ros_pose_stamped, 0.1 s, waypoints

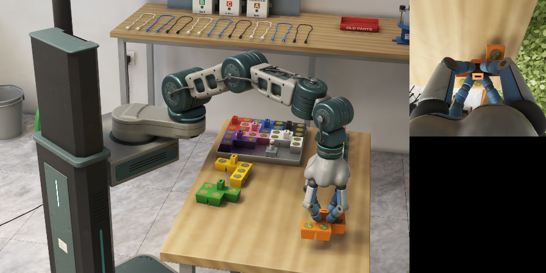R 128 -666 887, 0 0 -100, -10 -99 0, 22, tips 0 -20 157, 20 0 158, 0 21 157, -21 0 157. Base. Camera -1010 -1464 1740, 61 66 -43, 74 -68 1
pose: {position: {x: 0.1281, y: -0.6664, z: 0.8869}, orientation: {x: 0.999, y: -0.052, z: 0.000, w: 0.002}}
gripper: {position: 0.0218}
thumb: {thumb_x: 0.0000, thumb_y: -0.0198, thumb_z: 0.1572}
index: {index_x: 0.0201, index_y: 0.0000, index_z: 0.1577}
middle: {middle_x: 0.0000, middle_y: 0.0210, middle_z: 0.1573}
ring: {ring_x: -0.0207, ring_y: 0.0000, ring_z: 0.1571}
base: {forward: 0.0000, left: 0.0000, turn_left: 0.000}

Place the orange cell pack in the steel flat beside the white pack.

pose: {position: {x: 0.1560, y: -0.6311, z: 0.9165}, orientation: {x: 1.000, y: 0.020, z: 0.000, w: 0.002}}
gripper: {position: 0.0067}
thumb: {thumb_x: 0.0000, thumb_y: -0.0145, thumb_z: 0.1550}
index: {index_x: 0.0108, index_y: 0.0000, index_z: 0.1536}
middle: {middle_x: 0.0000, middle_y: 0.0120, middle_z: 0.1533}
ring: {ring_x: -0.0124, ring_y: 0.0000, ring_z: 0.1532}
base: {forward: 0.0011, left: 0.0000, turn_left: 0.000}
